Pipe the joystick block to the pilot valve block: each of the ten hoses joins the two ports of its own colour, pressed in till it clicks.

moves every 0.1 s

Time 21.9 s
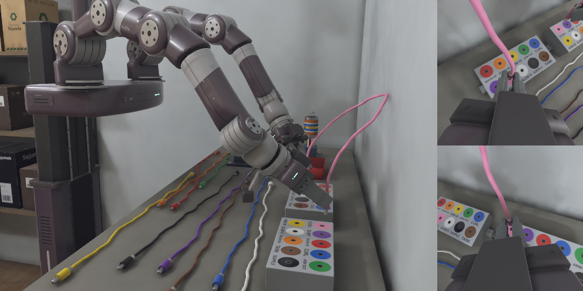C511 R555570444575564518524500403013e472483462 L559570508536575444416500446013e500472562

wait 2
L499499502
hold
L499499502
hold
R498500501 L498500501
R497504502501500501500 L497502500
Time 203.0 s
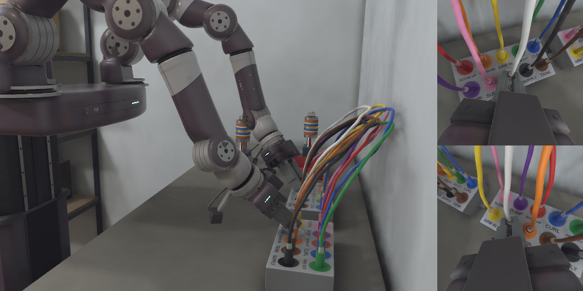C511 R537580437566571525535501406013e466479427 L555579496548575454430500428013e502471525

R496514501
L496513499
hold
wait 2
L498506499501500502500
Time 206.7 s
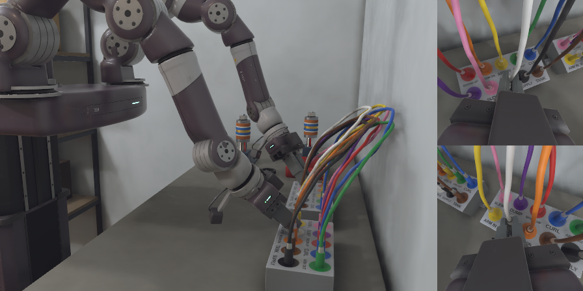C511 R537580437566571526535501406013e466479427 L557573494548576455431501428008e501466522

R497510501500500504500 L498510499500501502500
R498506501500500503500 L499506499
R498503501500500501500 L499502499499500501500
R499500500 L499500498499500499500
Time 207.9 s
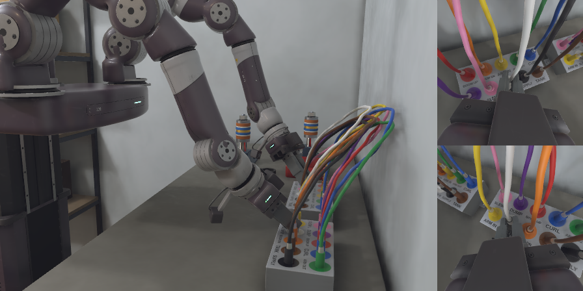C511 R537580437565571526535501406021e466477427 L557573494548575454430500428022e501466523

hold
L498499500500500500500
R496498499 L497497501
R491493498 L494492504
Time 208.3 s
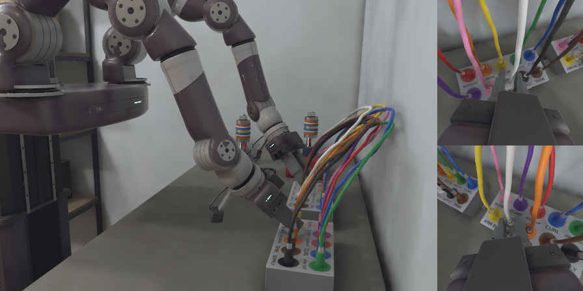C511 R537580437566571526535501406022e466477427 L557572494548575454430500428022e501465523

R486486495 L490485509
R480480493 L485478513
R474474491 L481472517
R470469489 L478467520
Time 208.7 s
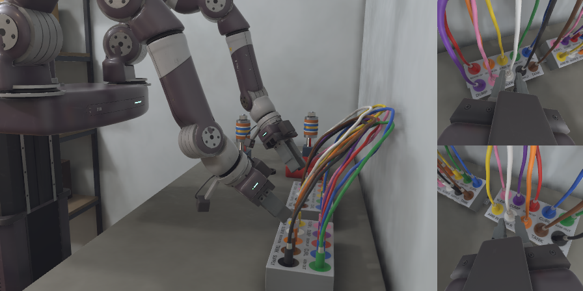C511 R530572434566571525535501406022e460468425 L552564499548575454430500428022e496457527

R467466488 L476464522
R466465487 L475463523
R468467488 L477466522
R473472490 L480470519
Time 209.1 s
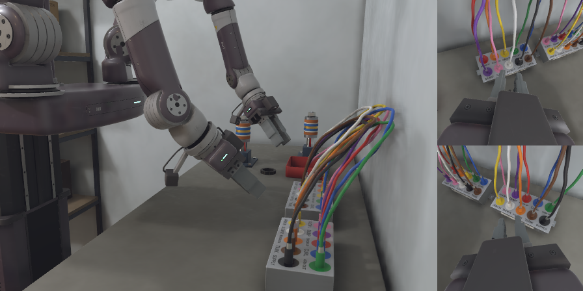C511 R516557429566571525535501406022e449454423 L542549508548574454431500428022e487442533

R479477492500500501505 L484476515500500501505
R484483494 L489482510
R490490496 L493489506
hold
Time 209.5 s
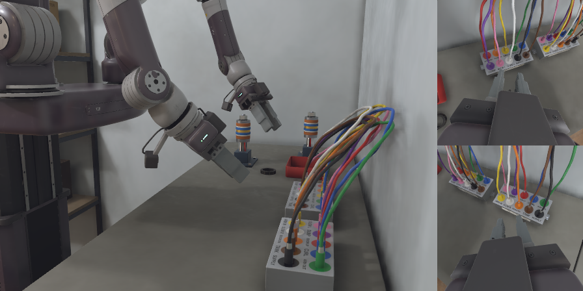C511 R509550426566571525535501406027e443446423 L537541513548575454431500428027e481435535

R499498500
Re504499497 Le504499500
hold
hold
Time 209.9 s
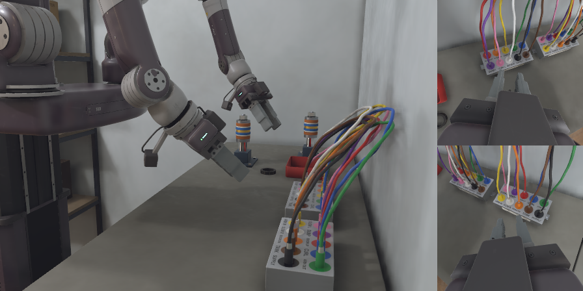C511 R510550426565571526535501406027e443446423 L537541513547575454430499428027e481434536

L498499500
hold
hold
R499500500
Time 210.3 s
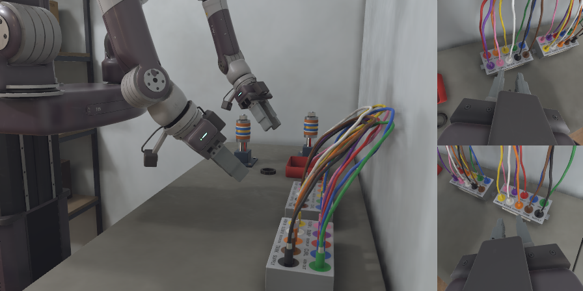C511 R509550426565571525535501406027e443446423 L537541513547575454431499428027e481434536

hold
hold
hold
hold
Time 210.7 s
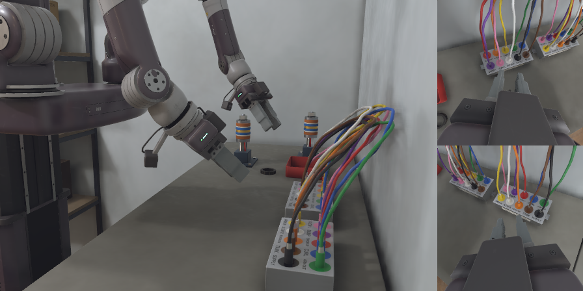C511 R510550426565571525535501406027e443446423 L537541513547575454431499428027e481434536

hold
hold
hold
hold
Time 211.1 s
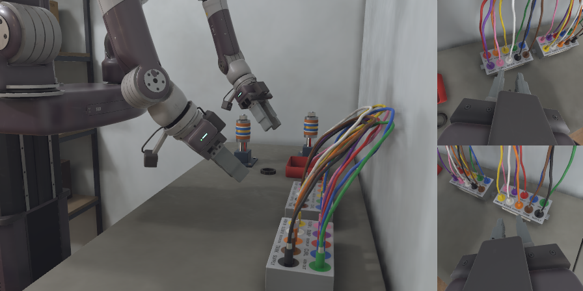C511 R509550426565571525535501406027e443446423 L537541513547575454431499428027e481434536

done
